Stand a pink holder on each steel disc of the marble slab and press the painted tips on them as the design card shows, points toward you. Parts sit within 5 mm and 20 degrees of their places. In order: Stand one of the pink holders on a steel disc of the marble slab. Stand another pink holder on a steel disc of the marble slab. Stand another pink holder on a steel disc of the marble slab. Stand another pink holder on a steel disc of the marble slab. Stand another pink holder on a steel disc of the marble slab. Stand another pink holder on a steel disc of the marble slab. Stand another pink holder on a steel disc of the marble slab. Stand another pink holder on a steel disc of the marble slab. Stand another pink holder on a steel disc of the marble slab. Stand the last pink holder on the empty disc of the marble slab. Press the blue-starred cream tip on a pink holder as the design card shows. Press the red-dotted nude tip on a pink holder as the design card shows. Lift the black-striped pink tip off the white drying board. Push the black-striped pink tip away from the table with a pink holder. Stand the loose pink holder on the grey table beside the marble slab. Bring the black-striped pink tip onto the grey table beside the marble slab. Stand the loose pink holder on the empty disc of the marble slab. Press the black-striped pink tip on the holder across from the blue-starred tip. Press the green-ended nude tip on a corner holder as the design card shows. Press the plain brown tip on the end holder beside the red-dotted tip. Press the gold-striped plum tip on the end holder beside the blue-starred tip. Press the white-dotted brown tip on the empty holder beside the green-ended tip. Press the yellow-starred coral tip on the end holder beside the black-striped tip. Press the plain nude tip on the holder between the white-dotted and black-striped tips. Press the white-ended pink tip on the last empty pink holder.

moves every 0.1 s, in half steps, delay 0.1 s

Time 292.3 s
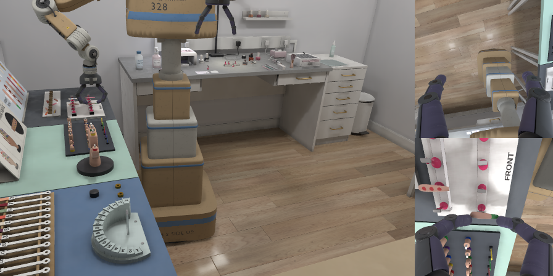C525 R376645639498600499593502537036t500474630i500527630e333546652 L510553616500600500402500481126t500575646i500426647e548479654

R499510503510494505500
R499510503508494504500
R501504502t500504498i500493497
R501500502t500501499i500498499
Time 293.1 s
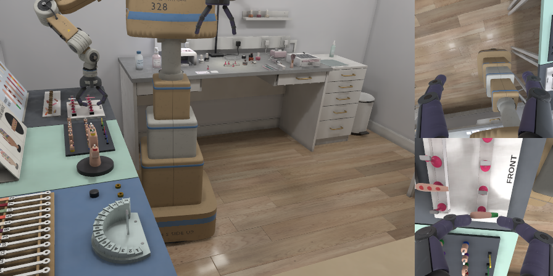C525 R375647639496600504592502540040t500472630i500528630e335548650 L510554616500600500402500481126t500575646i500426647e548479654

hold
hold
R501496502t500499500i500501500
R501488502
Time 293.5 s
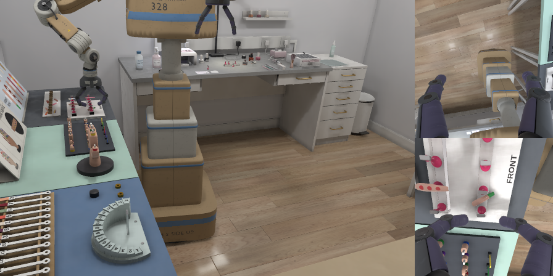C525 R375647639496600504592502540047t500468630i500531630e335548650 L510554616500600500402500481126t500575646i500426647e548479654

R501482502
R501486502
hold
hold
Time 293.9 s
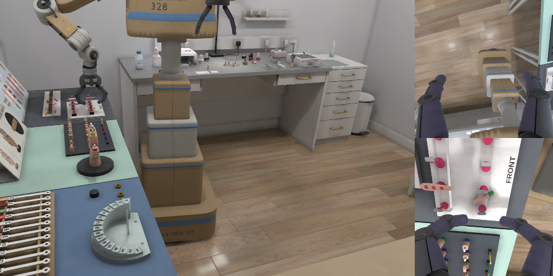C525 R375645639496600504592502540048t500468630i500532630e334547650 L510554616500600500402500481126t500575646i500426647e548479654

R499500509498480501500
R493506517496458501500
R489514523494440500500 L501498504
R487518525493430498500
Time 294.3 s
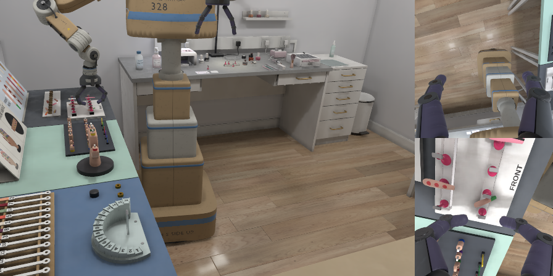C525 R374647640495600501582503557048t500468630i500532630e334547651 L510554616500600500402500481126t500575646i500426647e548479654

R489518523493440498500
R492514515495460497500
R496506508497480499500
hold
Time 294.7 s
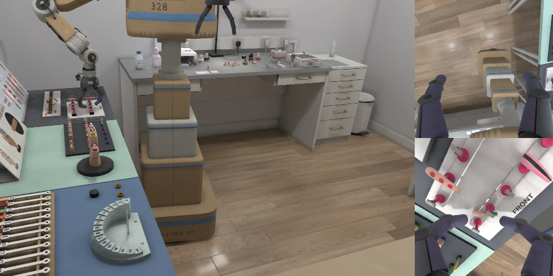C525 R372651644497600496555505584048t500467630i500532630e331546656 L510554616500600500402500481126t500575646i500426647e548479654

hold
hold
R503506503
R503514503
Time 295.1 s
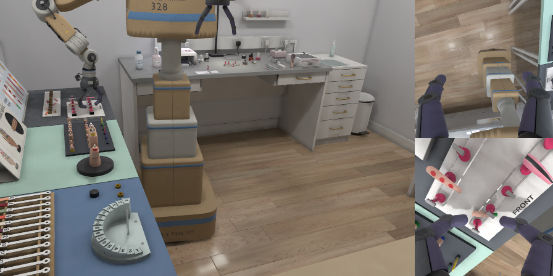C525 R372651644497600496554505584048t500467630i500532630e330546656 L510554616500600500402500481126t500575646i500426647e548479654

R503514501500498500500
R501508502t500504500i500495500
hold
hold
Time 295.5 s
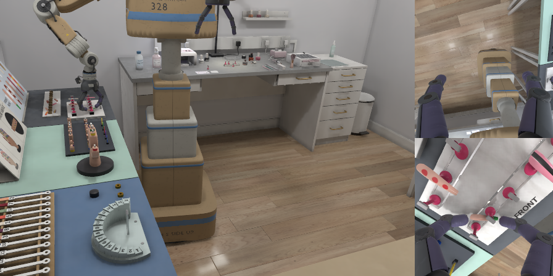C525 R372654644497600496553505584044t500469630i500530630e331548656 L510554616500600500402500481126t500575646i500426647e548479654

Rt500503500
Rt500505499i500495499
hold
hold
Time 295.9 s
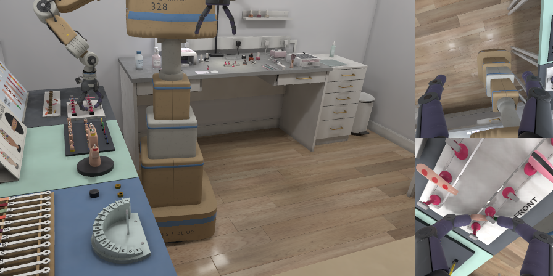C525 R372654644497600496553505584038t500473630i500527630e331548656 L510554616500600500402500481126t500575646i500426647e548479654

R503496501
R503492501
R504486501t500504499i500495498
R506478498t500505498i500493497
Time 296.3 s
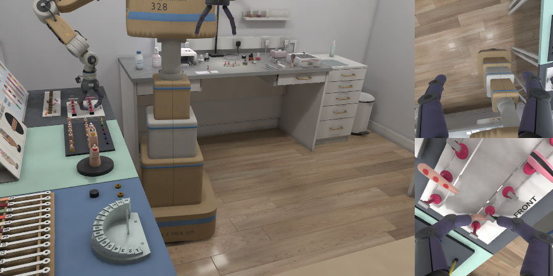C525 R372653644497600496553505584038t500473630i500527631e331548656 L510554616500600500402500481126t500575646i500426647e548479654

R506472498i500492497
R504468501500504500500t500506498i500491497
R503470497500518500500
R506476492500536500500i500492497
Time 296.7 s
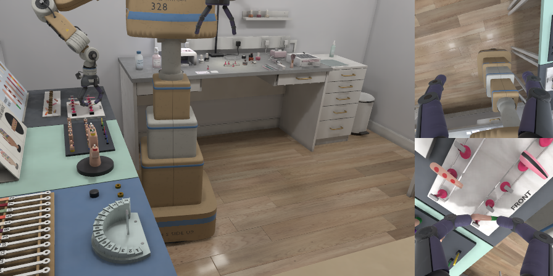C525 R373647643497600496556505583037t500473630i500527630e330546656 L510554616500600500402500481126t500575646i500426647e548479654

R510484486501558497500t500505498i500493497
R513490481503572497500i500493498e512502479
R511494482501566497500t500504498i500494498
R509498489502550499500
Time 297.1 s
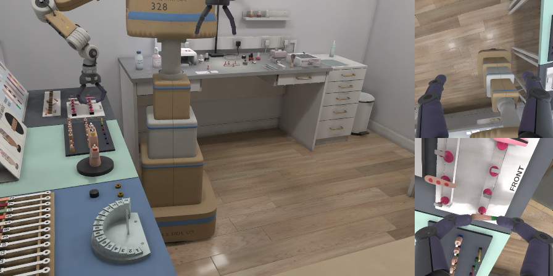C525 R375645639498600498586503552037t500473630i500527631e331545653 L510554616501600500402501481126t500575646i500426647e548479654

R503500497502528499500
R502498499
Ri500495498
hold
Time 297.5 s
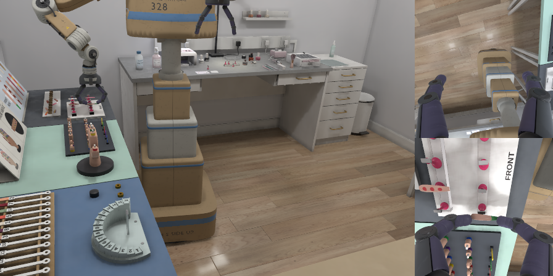C525 R375645638498600499593502536037t500473630i500527631e333546652 L510554616501600500402501481126t500575646i500426647e548479654

R501498504501498502500
R500504506506496504500i500494498
R496508508510494505500
R496508508509496503500i500493498
R499504504t500503499i500495498
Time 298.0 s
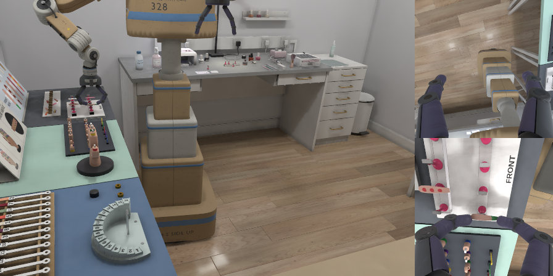C525 R375646639496600503592503539037t500474630i500528631e334547650 L510554616500600500402500481126t500575646i500426647e548479654

Rt500501500i500498500
Rt500499500i500501500
R501498504t500496500i500504500
Rt500495501i500505501
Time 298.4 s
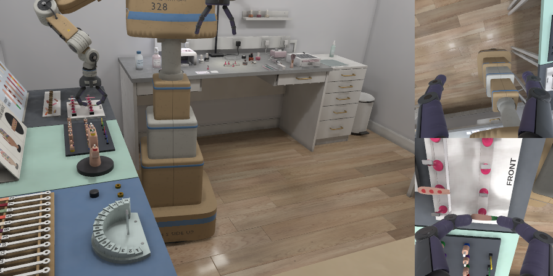C525 R375647639496600505592502539038t500473630i500528631e335548650 L510554616500600500402500481126t500575646i500426647e548479654

Rt500495500i500504500
Ri500502500
hold
R503496501
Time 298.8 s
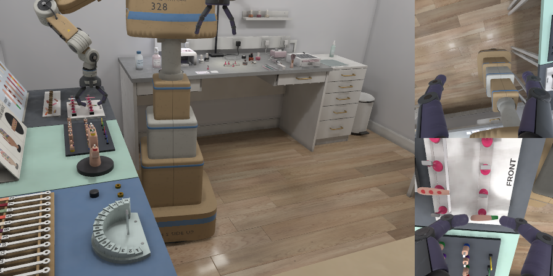C525 R375647640495600505592502539048t500468630i500532631e335548650 L510554616500600500402500481126t500575646i500426647e548479654

R501488502
R501482502
R501484502
hold
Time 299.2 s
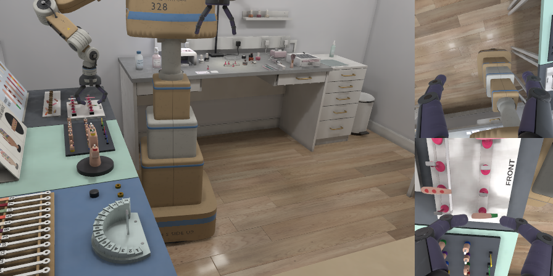C525 R375645640496600505592502539048t500468630i500532631e334547650 L510554616500600500402500481126t500575646i500426647e548479654

hold
hold
R513498506497502499500
R523498511494502496500
R528500514492502494500
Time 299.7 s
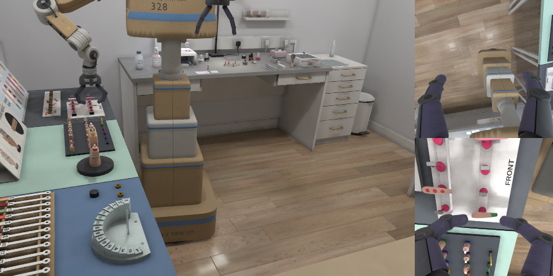C525 R375645640496600505592502538048t500468630i500532631e334547650 L510554616500600500402500481126t500575646i500426647e548479654

R528504514492504494500
R520506508
R506508504
R501500502
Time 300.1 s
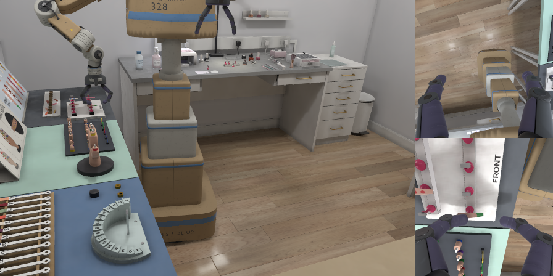C525 R381646642499600500593501537048t500468630i500532631e335549651 L510554616500600500402500481126t500575646i500426647e548479654

R497488503t500505501i500494500
R477482512499500498500t500511501i500488500
R449480524t500510500
R418484538t500511500i500488500
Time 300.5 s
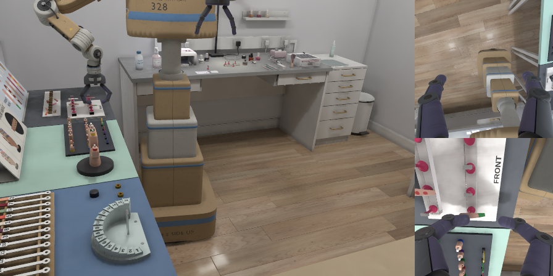C525 R378645642500600500593500536038t500472631i500528631e333547653 L510554616500600500402500481126t500575646i500426647e548479654

R393490546t500499499i500497499
R383494552t500505496i500489494
R384496550500498500500t500499500i500496500
R382500550t500502501
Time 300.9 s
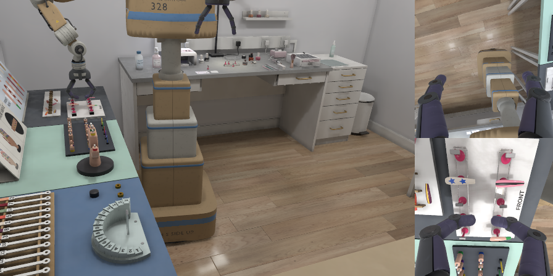C525 R358644651500600500593500536022t500479629i500518630e322532665 L510553616500600500402500481126t500575646i500426647e548479654

R381504553t500502502
R384508550t500502499i500497499
R384514550t500508496i500487493
R393524546t500502500i500501500
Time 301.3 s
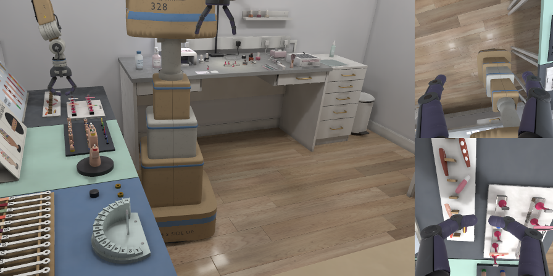C525 R332645662500600501593500537015t500482630i500514631e319521672 L510554616500600500402500481126t500575646i500426647e548479654

R405534543498498501500
R432538531
R464536518
R488520508
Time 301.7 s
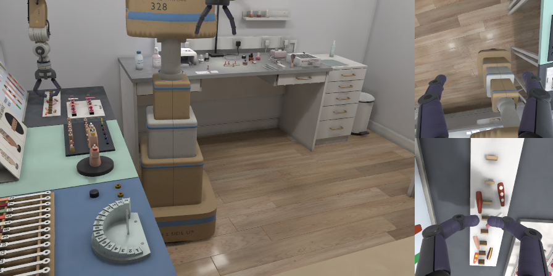C525 R312652670500600500592500538012t500485630i500514630e320526673 L510554616500600500402500481126t500575646i500426647e548479654

R499504504
hold
hold
R501508502
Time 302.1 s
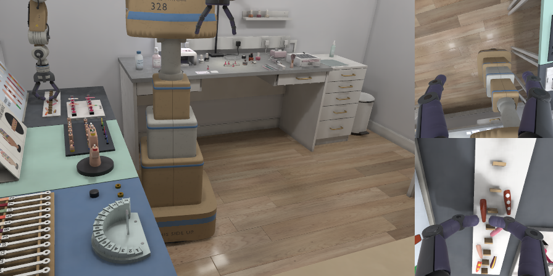C525 R311655671500600500592500538014t500485630i500515630e320529672 L510554616500600500402500481126t500575646i500426647e548479654

R501518502500502500500
R503514501
R503506501t500504500i500495500
R503502501
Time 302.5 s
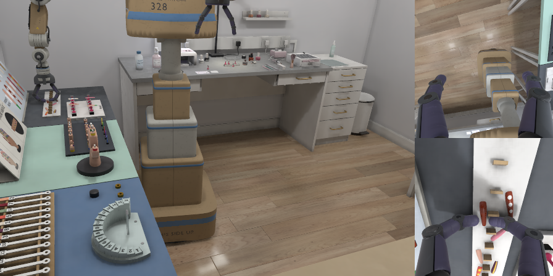C525 R311658671500600500593500537014t500485630i500515630e321532672 L510554616500600500402500481126t500575646i500426647e548479654

Rt500504500i500495500
Rt500503500i500495500
Rt500503500i500495500
Rt500503500
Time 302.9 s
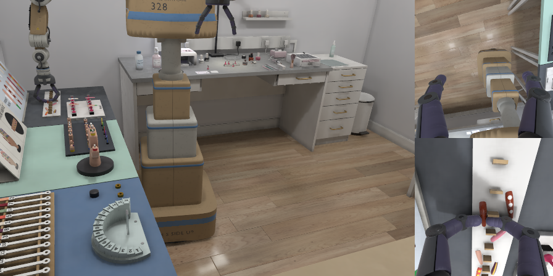C525 R311659671500600500593500537004t500489630i500510630e321533672 L510554616500600500402500481126t500575646i500426647e548479654

Rt500499500i500499500
Rt500501499i500496498
R501498502
R501494502t500502499
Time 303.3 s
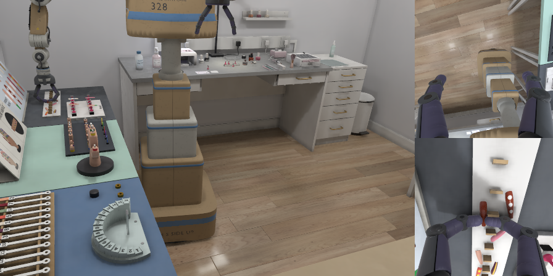C525 R311659671500600500593500537003t500489630i500509630e321533672 L510554616500600500402500481126t500575646i500426647e548479654

R501484502
R504456501500498500500
R511432494500492500500
R538432475500466500500
